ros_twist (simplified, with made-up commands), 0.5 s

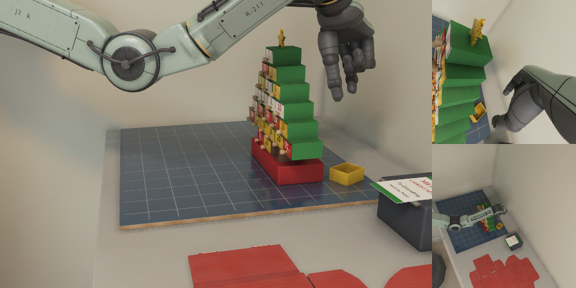R 804 -178 197, 11 -13 -99, 75 67 0, 37, tips 20 18 149, 19 94 150, 8 53 89, -13 48 79. Base. Camera 375 -938 363, 22 93 -31, 97 -23 -1

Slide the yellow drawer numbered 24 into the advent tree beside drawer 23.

twist: {linear: {x: 0.033, y: -0.016, z: -0.105}, angular: {x: 0.22, y: 0.14, z: -0.29}}
gripper: {position: 0.037}
thumb: {thumb_x: 0.000, thumb_y: 0.000, thumb_z: 0.000}
index: {index_x: 0.000, index_y: 0.000, index_z: 0.000}
middle: {middle_x: 0.000, middle_y: 0.000, middle_z: 0.000}
ring: {ring_x: 0.000, ring_y: 0.000, ring_z: 0.000}
cmd_vel: {linear: {x: 0.000, y: 0.000}, angular: {z: 0.000}}
